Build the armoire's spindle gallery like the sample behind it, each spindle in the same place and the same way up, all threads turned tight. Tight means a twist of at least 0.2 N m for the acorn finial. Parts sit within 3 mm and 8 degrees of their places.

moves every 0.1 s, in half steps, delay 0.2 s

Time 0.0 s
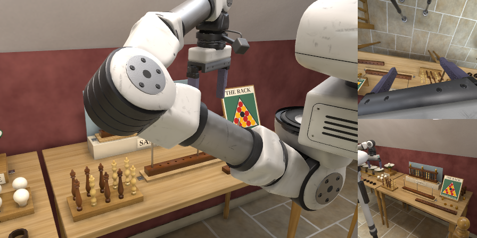C521 R517553418500600500439500421110e482525340

hold
B501498500
B503492500
B505484500
B508476500
B511470500
B513465500
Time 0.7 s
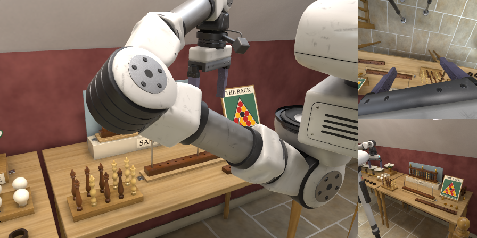C521 R518553420500600500439500421110e483525343

B514461500
B515458500
B515457500
B515459500
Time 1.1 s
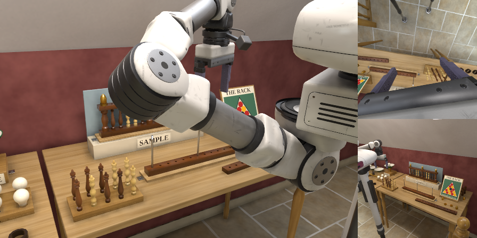C521 R522553434500600500439500421110e487525356

B513462500
B512467500
B510473500
B507480500
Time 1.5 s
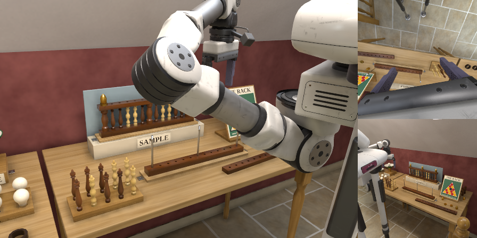C521 R528553451500600500439500421110e493525373

B504488500
hold
hold
hold
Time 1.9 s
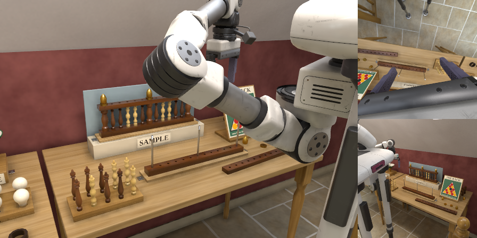C521 R531553460500600500439500421110e496525382

hold
hold
R486512500500494500460
R466526497500486500460
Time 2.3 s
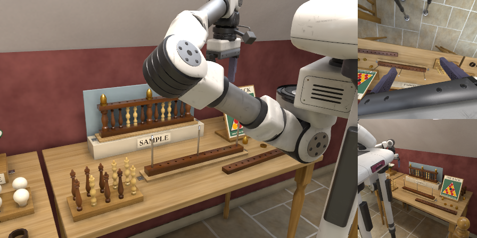C521 R531553460500600500439500421110e496525382

R442546496500474500460
R426560496500468500460
R418568497500462500460e501530462
R414570497500462500462e503528464
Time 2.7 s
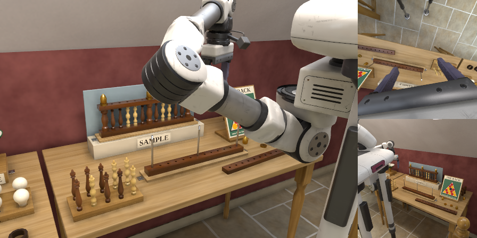C521 R525558460500600500446500416092e496528379

R414570497500462500500
R412570496500462502500
R412570496500460502500
R414570497500460502500
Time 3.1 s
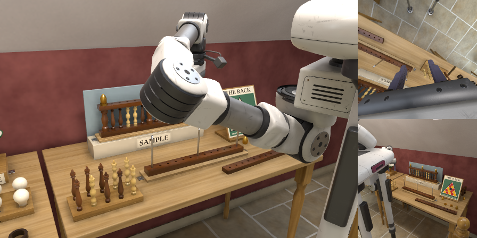C521 R508572459501600500470500405048e495535372

R414570497502462502500
R414570497502462502500
R412570496500462500500
R412570496500462500500
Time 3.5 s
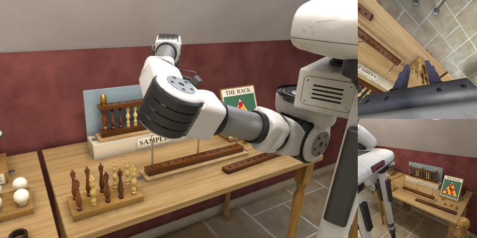C521 R490586459500600500497500400040e494540369

R414572497500462502500
R416572497500462502500
R418574497500464502500
R423572500502466502500
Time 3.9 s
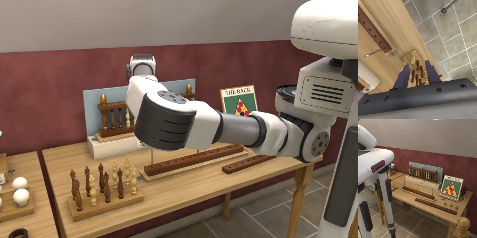C521 R472600458500600500524500403040e492547370

R441562500500474502500
R462546499500484500500
R484524500500492500500
R494508501
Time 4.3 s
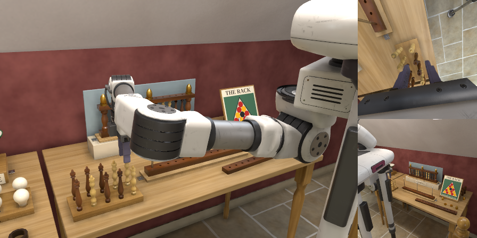C521 R457614458500600500545500411040e489554373

hold
hold
hold
R496514501
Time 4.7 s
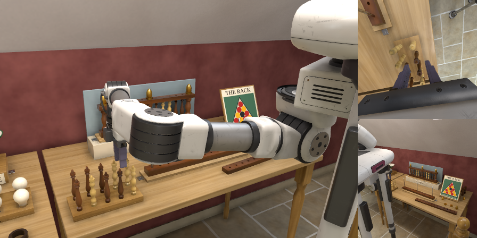C521 R455618458500600500549500413040e488555374

R494530503502498502500
R494548501
R498556500
R500554500
R502544502
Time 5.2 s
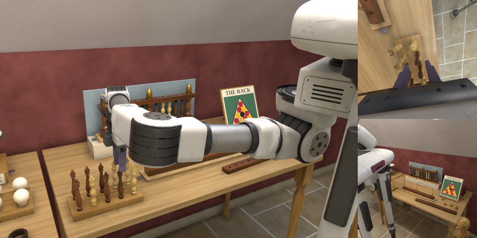C521 R454623458499600501549501413040e488558374

R500524500
hold
R500500500
R500500500500500500460
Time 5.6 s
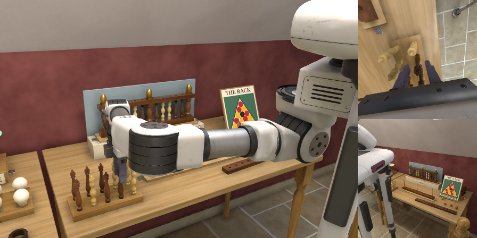C521 R454632458499600501549501413040e487562374

hold
hold
hold
hold
hold
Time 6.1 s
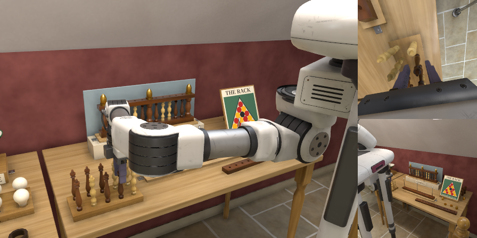C521 R454632458499600501549501413033e487562374

hold
hold
R500496500
R500478500
R500454500
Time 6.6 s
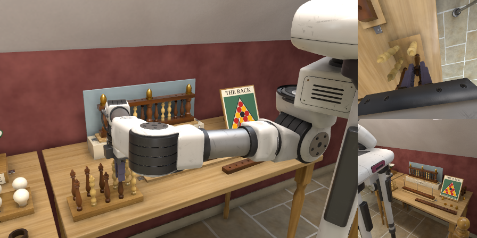C521 R454632458499600501549501413016e487562374

R500424500
R502400500
R506386503
R513384506
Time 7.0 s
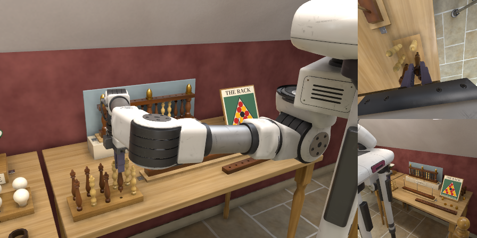C521 R454621458499600501549501413016e488558374

R528390514
R545404522
R567448539
R581494557
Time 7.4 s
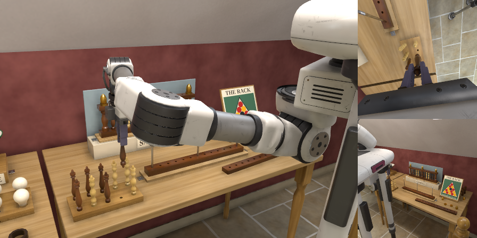C521 R458598460499600501549501413016e490547374

R576526579
R560532595
R545534605
R536536608
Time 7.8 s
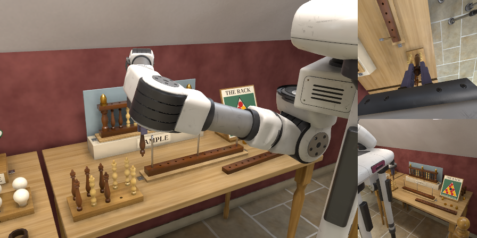C521 R473597472499600500549501413016e489542381

R530542607
R527550602
R522566590
R517580571
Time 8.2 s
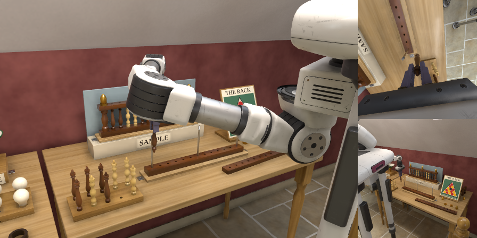C521 R480604494500600500549500413016e484545401

R510578544
R505560521
R501532504
R500512500
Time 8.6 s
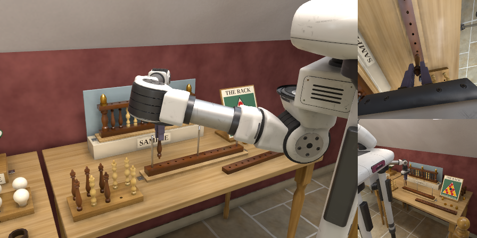C521 R483619507499600500549500413016e482552416

hold
hold
hold
hold
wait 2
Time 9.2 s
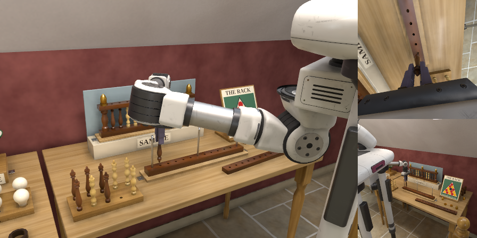C521 R483622507499600501549501413016e482554416

hold
R502508498
R506518497
R506522497
R502520500
R500520500
R500520500
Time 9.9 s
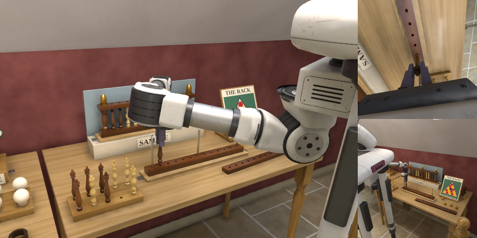C521 R484625506499600501549501413016e482555416

R500514500
R500506500
hold
hold
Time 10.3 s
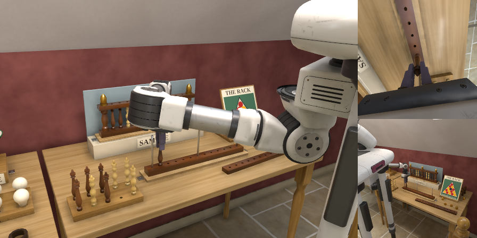C521 R484628506499600501549501413016e481557416

R500502500500500500525
hold
hold
hold
hold
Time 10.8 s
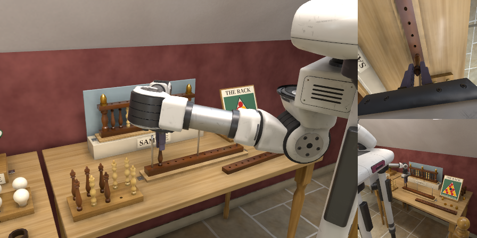C521 R484628506499600501549501413024e481557416

hold
R500488500
R500470500
R500450500
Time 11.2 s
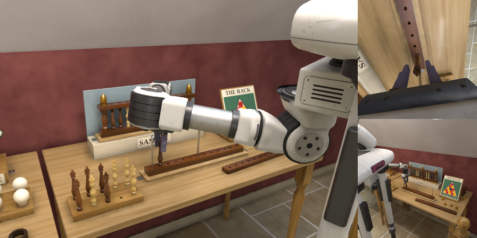C521 R484629506499600501549501413041e481557416

R500436500
R489428489
R476424469
R457440444
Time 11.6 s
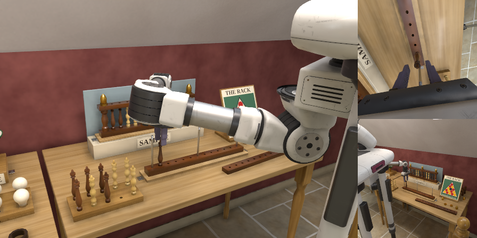C521 R484620506499600501549501413041e482553416

R446472424
R435502413
R432514408
R432516408
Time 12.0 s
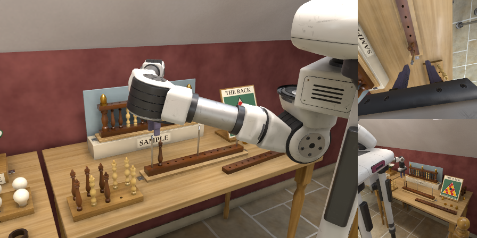C521 R477608497499600501549501413041e483547406

R433516408
R433516408
R433514408
R433516408
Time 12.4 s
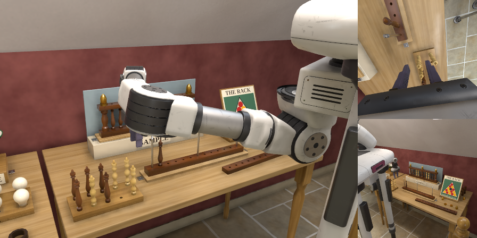C521 R463611478499600501549501413041e484550390

R433518410
R444524424
R460530448
R481526473
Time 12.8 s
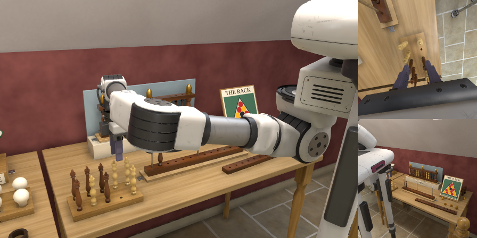C521 R449614460499600501549501413041e488552377

R491514489500500500500
hold
hold
hold
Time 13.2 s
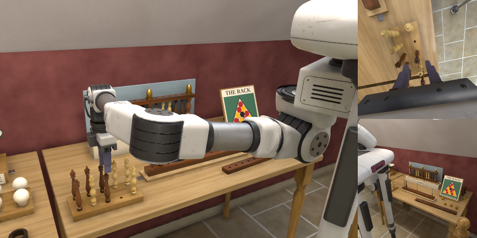C521 R444619452499600501549501413041e489555373

hold
R502514502
R502528502
R502544502
R500550502
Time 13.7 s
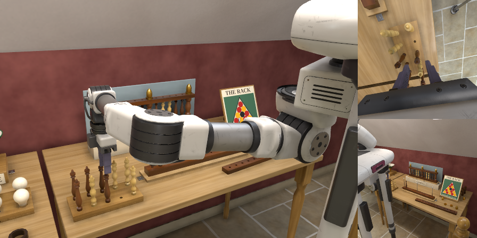C521 R444621453499600501549501413041e489555373

R500548502
R502538500
R502522500
hold
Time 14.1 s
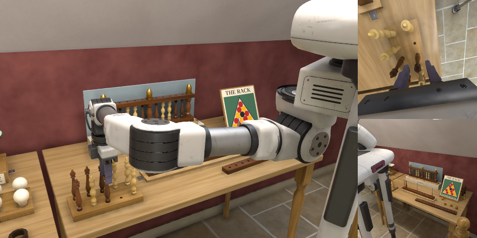C521 R444630453499600501549501413041e488560374

hold
R500498500500500500460
hold
hold
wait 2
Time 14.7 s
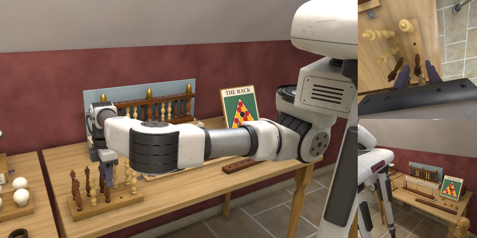C521 R444632453499600501549501413040e488561374

hold
R500498500
R500482500
R500458502
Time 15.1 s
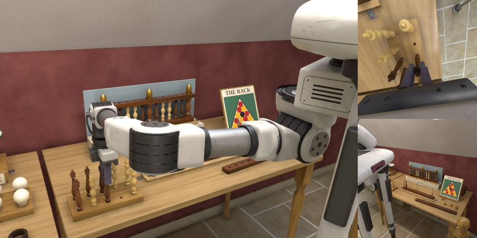C521 R444632453499600501549501413016e488561374

R505430509
R514410518
R528406534
R540410550
